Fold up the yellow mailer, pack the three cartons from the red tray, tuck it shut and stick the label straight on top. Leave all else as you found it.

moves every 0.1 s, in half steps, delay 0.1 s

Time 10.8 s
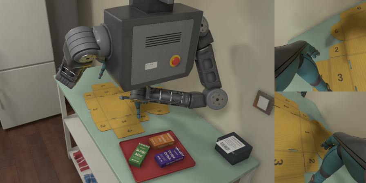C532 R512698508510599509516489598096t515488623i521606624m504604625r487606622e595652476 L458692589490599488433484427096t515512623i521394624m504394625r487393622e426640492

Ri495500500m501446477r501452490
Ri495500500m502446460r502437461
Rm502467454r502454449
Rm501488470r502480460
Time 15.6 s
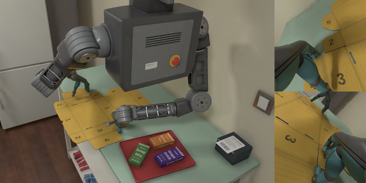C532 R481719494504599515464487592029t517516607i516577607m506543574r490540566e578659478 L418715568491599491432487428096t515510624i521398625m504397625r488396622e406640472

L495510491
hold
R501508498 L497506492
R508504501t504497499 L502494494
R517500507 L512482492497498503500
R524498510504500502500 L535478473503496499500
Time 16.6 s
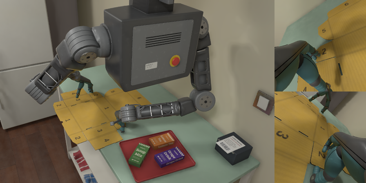C532 R486719496503599516464486592030t519515607i516577607m506543574r490540566e583658480 L430711557495600495435493424096t515510624i521398625m504398626r488396622e403643454

L536524459507496494500
Rt498501500 L517532479503498497500
L506534490
R497506503 L504534491
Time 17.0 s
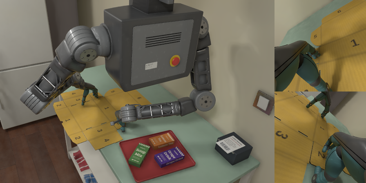C532 R486718496503599516464486592028t517517607i516577607m506543574r490540566e583658480 L437716549499600500438499422096t515510624i521398625m505398625r488396622e404645447

R497512507 L504540484m499498501
R496510509 L505538483
R497508514 Lm499496502
R495508517 Lm499496502
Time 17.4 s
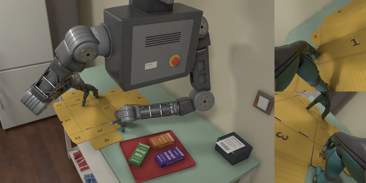C532 R484719497503599515464487592029t515516607i516577607m506543574r490540566e582658480 L437716550500600502438502422096t514511623i521398625m504399624r488396622e405645446

R493508523 Lm499495502
R491508527t503502499 Lt502498500i501498499
R491508529 Lt503498501m500495503
Rt505505498 Lt504498501m501494503
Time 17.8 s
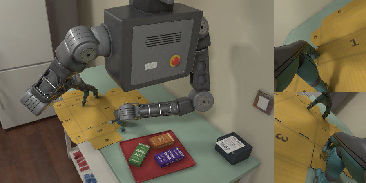C532 R484719498503599514463488592032t513513608i516577607m506543574r490540566e581659480 L437716549500600502438502421096t512510623i521398625m503398624r488396622e404645446

R492506525t505506498 Lt505498501i501497499
R494498526t506507498 Li501496499
R494490526t506508497 Li500496499m501494502
R492482525t506509497 Lt506499500i500498499
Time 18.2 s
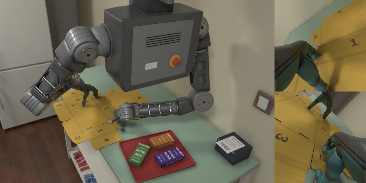C532 R484719499504599514463488592033t515513608i516577607m506543574r490540566e581659481 L437716549500600503438502421096t512508624i522397625m503397625r488396622e404645446

R489474521t504509496 Lt507500500m502494501
R487470523t503509495 Lt509501500m503495501
R485468526e488504508 Lt510502500m504496501
R481462536t503510494e485506511 Lm505497501
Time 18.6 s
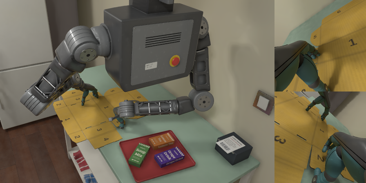C532 R483715500504599515462488592031t516514609i516577607m506543574r490540566e582659481 L436716550499600503438502421096t511507624i521397625m501395626r488396622e404645446

R475460546t504510493 Lt511502499
R473464552 Lt512500500m506500501
R473472552 Lt513497501m507504502
R471484555 Lt513496501m507507502
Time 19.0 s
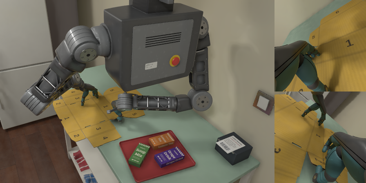C532 R479706505502599515462487592023t516523604i516577607m506543574r490540566e579659482 L436716550499600503438501421096t513511622i521396625m502388624r488396622e404645447

R472498553t504498500 Lm506510502
R477508547 Lt512495501m504511502
R482514540t503492503 Li499501501m503513503
R481520536t503490504 Lt510495501m503515503
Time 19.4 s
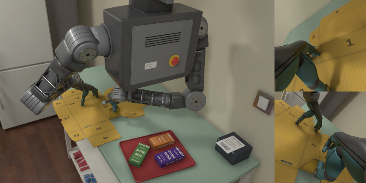C532 R473702516502599516464486592017t517528601i516577607m506543574r490540566e573661485 L436716551499600502438501422096t516511623i522396625m505388624r488396622e404645447

R482524534t502489504 Lm503516503
R481520536t500490502 Lt508495501m503518503
R482524534t498492501 Li499501500m502520503
R487532527e479504524 Lt507495501m502521503
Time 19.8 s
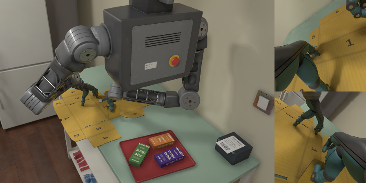C532 R468707525503599517464486592030t519516607i516577607m506543574r490540566e568662489 L436716551499600502438501422096t516511623i521397625m504389624r488396622e404645447

R487538523498500499500t497496499e481504525 Lt507495501m502522503
R493542517t498498499 Lt506495501m503524503
R494534510t498499499 L509532478t506497500i500498499m503522503r500498500
R498504504 L506510485i500499499m503523503
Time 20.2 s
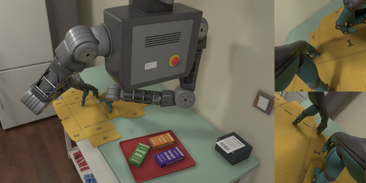C532 R465715530503599516464486592032t516514608i516577607m506543574r490540566e564663493 L436716551499600502438501422096t516511623i521397625m504390624r488396622e404645447

R498470504t499500498 L495492496491502501500t502491503i500507501m502517502r500505500
R498448506t499501498 L461486523494508500500t497493502i500507501m500509501r500505500
R494442509 L424486554497516501500t495494501i500504501m498497499r500507500
R490442513t500501499 L411486572501520498500t498480501i500509502m498500500
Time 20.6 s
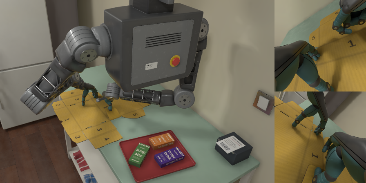C532 R465708531503599516464486592030t515516607i516577607m506543574r490540566e564663492 L432714553500600499435499424085t517504625i521403625m505405626r488399622e403643453

R488450519498500499500e482500512 L415494567501518498500t500467499i500517502m499506500
R475466535493500497500t501501500e466502547 L428498555501514498500t499496501i500504501m500503500
R462484558487500495500e450500581 L446498543502512501500t499515498i500493498m500498499
R446504580480500492500e433494607 L471500523t499523499
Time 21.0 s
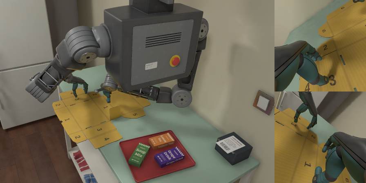C532 R459698538505599511463491593028t516517607i516577607m506543574r490540566e557663501 L414713567501600500425501433067t515490626i521410627m504406626r488402622e404640468

R437520591476500490500e423480622
R432526598473500491500e419466625 L501502498
R433526600473500491500e419450620
R433526600473500491500e416436613
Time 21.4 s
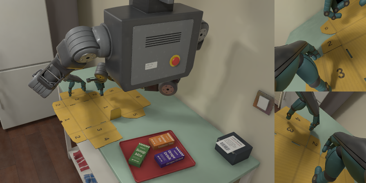C532 R448703554511599496463508593028t516517607i516577607m506543574r490540566e541657526 L413713567500600501425501434085t515503625i521403625m504403625r488402622e404639469

R436524593475500492500e415426597
R448520576479500494500e424426575
R462516556484500496500e440436551
R481510531e468464526
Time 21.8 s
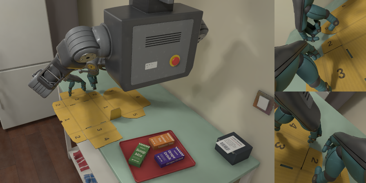C532 R436707571518596480465525590028t516517607i516577607m506543574r490540566e525642542 L413713567500600501425501434085t515503625i521403625m504403625r488402622e404639469

R495504511498500499500
hold
hold
R494510500 L492512503499496502500
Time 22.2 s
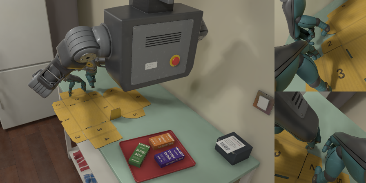C532 R435708574518596478465528589028t516517607i516577607m506543574r490540566e524640543 L413713567500600501425501434085t515503625i521403625m504403625r488402622e404639469

R491520501500498500500e487490501 L490524504497494501500
R487526501500496500500e481486503 L493530501497496501500
R490524504500496500500e483486504 L500526496
Re489492500 L501530487m499499501
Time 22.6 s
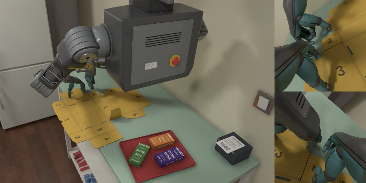C532 R433712574519596478463528589028t516517607i516577607m506543574r490540566e520638543 L412716568500600500427500432086t516505624i521403625m505404624r488402622e406640471

R498504499 L503536482t499498500
L503538482m499498502
Li501500500m498498502
Lt498496500
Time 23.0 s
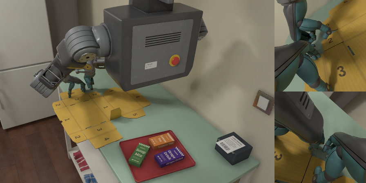C532 R432713575519596478463527589028t516517607i516577607m506543574r490540566e519637543 L412716569500600501427500432087t516506624i521403625m505405624r488402622e406640471

R503502497 Lm498497503
R503504497 L501538481t498495501i501500501
R504518495e498496504
R506530496e496494505 Lt498495501m498496503
R509530495e498496504 Lt498494501
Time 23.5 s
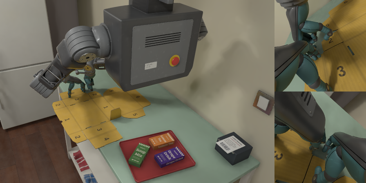C532 R432716574519596478463527589028t516517607i516577607m506543574r490540566e519637544 L412716568500600501427501432086t516505624i522403626m505404625r488402622e405640470

R508520490e503498503 Li499500499
R512512487e510502506 Lt498494501m497496502
R513506484e516506509 Lt498494501m497496502
R515502480e520506510
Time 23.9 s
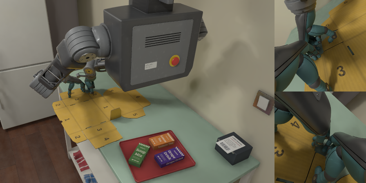C532 R434719572519596478463527589028t516517607i516577607m506543574r490540566e520637545 L412716568500600502427501432086t515505624i521403625m504404625r488402622e405640470

R515500480e519504512 Lt498493501m497495502
R514500482e517504511
R516504481e515504510
hold
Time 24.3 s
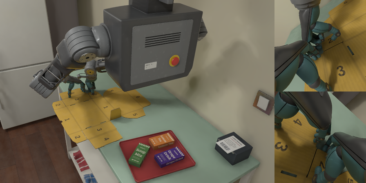C532 R435718570518596479462527589032t516517607i516583608m506543574r490540566e523638547 L412716568500600501427501432086t515504624i521403625m504403625r488402622e405640470

R513506490i501492499 Lt497493501
R509500495i500489499
R507494499i501488499e500490511
R506486496i500487498e502488516 Lt497493501
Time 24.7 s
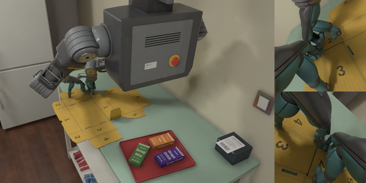C532 R435717570518596479462527589031t516517607i516582608m506543574r490540566e523637548 L412716568500600501427501432086t515504624i521403625m504403625r488402622e405640470

R510484491i501488498e508490518
R512484486i501489497 Lt497492501m496495502
R514482482i501489497
R518476477i501488498
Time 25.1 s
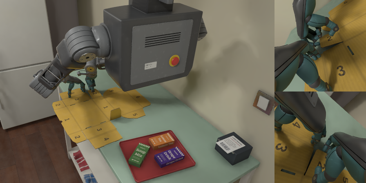C532 R436711570518596479462527589029t516517607i516578607m506543574r490540566e525635552 L412716568500600501426501432085t515504624i521403625m504403625r488402622e405640470

R524472469498500499500
R527474461
R530480454 Lt496492501
R531486450
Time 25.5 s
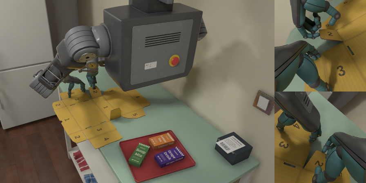C532 R439704565518596480463526589026t516517607i517572605m506543574r490540566e531636555 L412716568500600501426501432086t516504624i521403625m504403625r488402622e405640470

R533492446i500496502 Lm496494502
R531500444i499499503 Lt496491501
R534508447i498503504
R534516447i498506505e520512497
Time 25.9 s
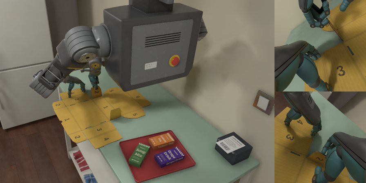C532 R444701557517596479462526589023t516517607i518566604m506543574r490540566e537639555 L412716568500600501427501432085t515504624i521403625m504403625r488402622e405640470

R534520449i497509506
R530520458i498508503
R527522461i498506501
R525530465i498504500 Lm497495501
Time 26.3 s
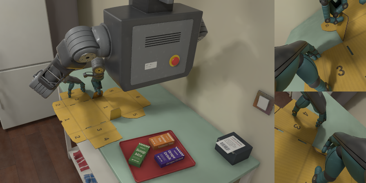C532 R450706546518596478462527588029t516517607i516578609m506543574r490540566e540642554 L412716568500600501427501432085t514503624i521403625m504403626r488402622e405640470

R523534470
R521540476i499501499 Lt498492501
R516540481
R512526487i499499499
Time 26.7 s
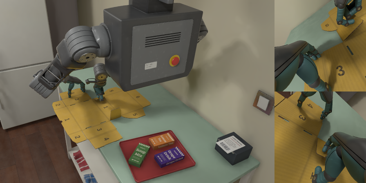C532 R453713542519596478462527588029t516517607i516579609m506543574r490540566e543645551 L412716568500600501427501432085t515503624i521403625m504403625r488402622e405640470

Ri499499499
R503502499i500498499
hold
R503498497
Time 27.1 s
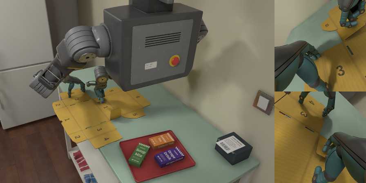C532 R453714542519596478462528588029t516517607i516578608m506543574r490540566e543645550 L412716568500600501427501432085t515503624i521403625m504403625r488402622e405640470

R507480494i499499499
R509462493i499499499
R510446491i499499499e504488517
R508440486i499499500e500486517 L503536488t498495501i500498500m498493501r500498500
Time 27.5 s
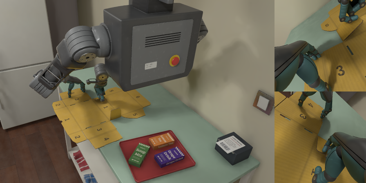C532 R454707541518596478462527588028t516517607i516577607m506543574r490540566e544644552 L412716568500600501427501432085t515503624i521403625m504402625r488402622e405640470

R505440478i500500501 L500520494t498496501
R498450467 L497498497t499491500i500508500m499504501r500506500
R481468447500500500500 L487472488t500490500i500514501m500511501r500512500
R465488432503498503500 L473450476m501511499r500512500
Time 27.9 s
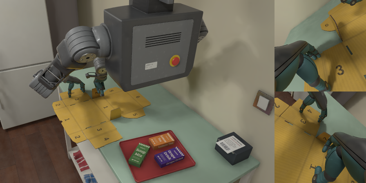C532 R454696534518596478462527589028t516517607i516577608m506543574r490540566e541643552 L411714567500600500427500432073t514495625i521409625m503405626r488407622e404639469

R464516440507494514500 L449454449500498500500t501492499i500512500m501511499r500512500
R478538463511490522500 L439474426502498496500t501492500i500510500m501512500r500512500
R494552487513486527500e530510501 L447488412506494490500t501491499i500510499m500512500r500511500
R497552497514486529500e538508507 L460492406512490486500t500497500i500505500m500507500r500505500
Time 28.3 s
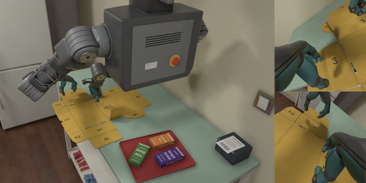C532 R448703526504599487452513587028t516517607i516577608m506543574r490540566e540646548 L400706551504600503429505430047t515485624i521424625m504422625r488423622e397637454

R499550502514486529500e539510505 L475496408516486481500t500497500i500503500m500505500r500503500
R502548501513488527500e536510502 L488500413519484475500t500497500
R501530503508492516500 L494502418519482473500t500499500m500501500
R499512502503498508500 L496502419519482475500t501483497i500510498m500505499r500501500
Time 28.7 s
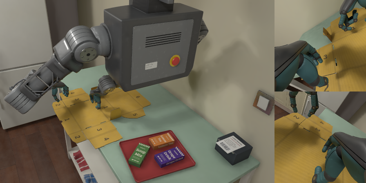C532 R447711526490599494445500584028t516517607i516577608m506543574r490540566e547647549 L398706536517597516438523425042t515482624i521426626m504425626r488424622e396636432

L496502419519482475500t500499500i500501500m500501500
L498502419519484475500i500498500
L500502420519484473500t499507501
R500500500 L497502421519484475500m500499500
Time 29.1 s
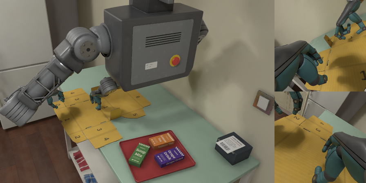C532 R447711526489599494446499584028t516517607i516577608m506543574r490540566e547647549 L398705520531590531454543423039t515480624i521426625m504426625r488425622e402636414

L499504428516484476500e538504444
L500504442514488482500
L498502467508492490500
hold
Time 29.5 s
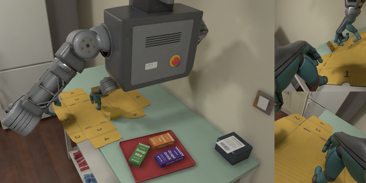C532 R447711526489599494446499584028t516517607i516577608m506543574r490540566e547647549 L398705508539582543468556424040t515481624i521425625m504426625r488425622e408637405

L500500500
hold
hold
Rt501498504i500503505m500500504
Rt501491512i500512514m499502520r500499513
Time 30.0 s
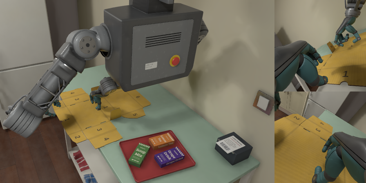C532 R447711526489599494446499584029t516517607i516578609m506543575r490540566e547647549 L398705508539582543467556424040t515481624i521425625m504426625r488425622e409637405

Rt502481516i502522516m498522542r499508537
Rt498475512i504524510m498555545r497544554
Rt500480505i505515503m499554530r498561543
Rt499488500m500541510r499553519
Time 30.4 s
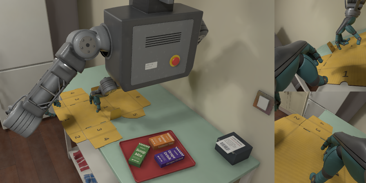C532 R447711526489599494446499584079t517495624i518603624m504576622r488560615e547647549 L398705508539582543467556424040t515481624i521425625m504426625r488425622e409637405

Rt499495499i502502500m500519500r500531500
Rr500514498
hold
hold
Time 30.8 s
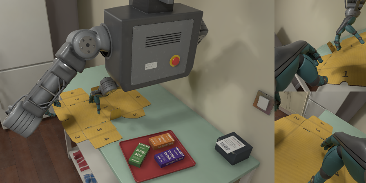C532 R447711526489599494446499584096t515488623i521606624m504605625r488605622e547647549 L398705508539582543467556424040t515481624i521425625m504426625r488425622e409637405

hold
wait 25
R506514500t500503501i500497501m500498500r500497500 L503524503
R513526501 L507550505
R515534500m500498500 L511564509
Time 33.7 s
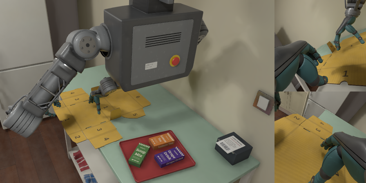C532 R448713526489599494446499584096t515489623i521605624m504605625r488605622e548648549 L398708508538582543467556424040t515481624i521425625m504426625r488425622e410639407

R509532499 L513562510
R504532495 L518538514500500500500
R509538495 L526512515e504506506
R512540492m501501502 L525482512
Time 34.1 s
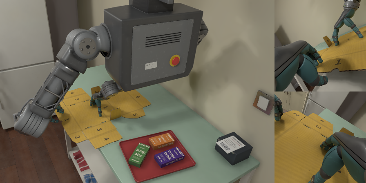C532 R448716527488599495446497584096t514488623i521604625m503602623r488604622e548649547 L402718512539581543467556424040t515481624i521425625m504426625r488425622e413644412

Rt501503501 L519464508
Rt501504501m502502503 L520450508499498497500
Rt502505501 L527446513t502496500
L534446518498494495500t504493500
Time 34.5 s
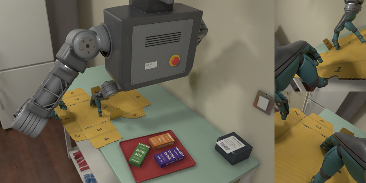C532 R448716527488599496446497584096t514488623i521604625m503602624r488604622e548649547 L405711514539582543468556423047t511487624i521425625m504426625r488425622e412641408

Rt502506502m503502504 L540450525494490493500t506490500e487476478
Rt503506502 L546460530493488491500t507489500e489482485
R511540494t503506502 L552470532495488491500t507488500e495492491
L556484533496488490500t507487500e503502499
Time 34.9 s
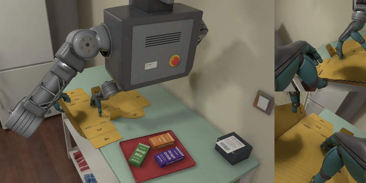C532 R448716526488599497446496584096t514489623i521604625m503603625r488604622e548649547 L413701520539582542476553419044t513485625i521425625m504426625r488425622e410637404

Rt503506501 L557496534496488490500
Rm504502502 L555508535495488491500t506490499
Rt504506501 L551518534497490492500
L541524525t506491498
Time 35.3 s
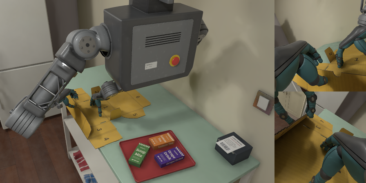C532 R449716526488599497446497584096t514489623i521604625m503604625r488604622e548649547 L423702527540581542485551415037t516478625i521425625m504426625r488425622e411640407

L534528518500496496500
L531532515t505494499
Rt505505501 L534538516
Rt506505501m505501502 L532534513t504495500
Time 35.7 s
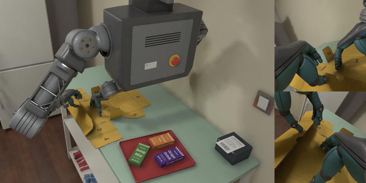C532 R448716526488599496447497584096t511490623i521604625m503606625r488604622e548649547 L425705528540582541487550414038t517478623i521425625m504426625r488425622e412642409

Rm505499502 L530528510t503496501
Rt510504501 L522512505505500498500
Rt511504501m504496503 L509492495507500499500t501498502e508502490
L491476485509502499500t501499502e501490481
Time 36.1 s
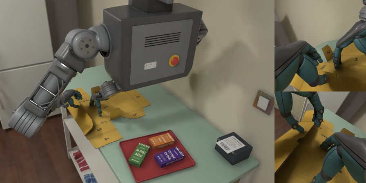C532 R448716526489599496446497584096t513490623i521604625m507607625r488604622e548649547 L425704528540582541485550414037t516477624i521425625m504426625r488425622e410640408

Rt509504501m501495503 L472462474508504501500
Rm501495502 L460448466507508505500t502500501
Rm498494502 L462444461506510507500t501506501i500496500m500496500r500496500
L477458439505518509500t501519500i500485500m500485500r500485500
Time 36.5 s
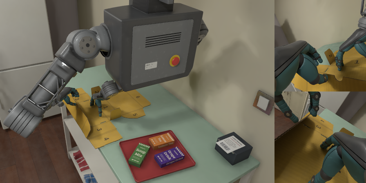C532 R449716527488599496445497584096t515489623i521603625m508606625r488604622e549649547 L418694522540582542479553418038t517478625i521425625m504425625r488425622e407634403

Rt507505501m497494503 L495482412506528511500t500522499e497456454
Rm498494503 L510502394507534516500t498514499e504458454
Rm498493503 L516514392507536516500t498504499e509462456
Rm497492502 L520520392505536515500e509464461
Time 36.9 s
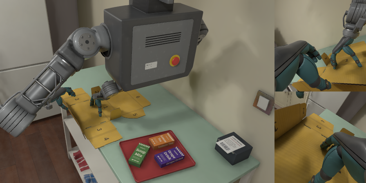C532 R448716526488599496445497583096t515489623i521603625m507606625r488604622e549649547 L419693503540584538457553427071t516497625i521411625m504411625r488410622e408625393

Rt507505501 L520520392505536515500e506462464
L521520390504536517500
Rm496491503 L521520390504536517500
L521520390504536517500e508460471
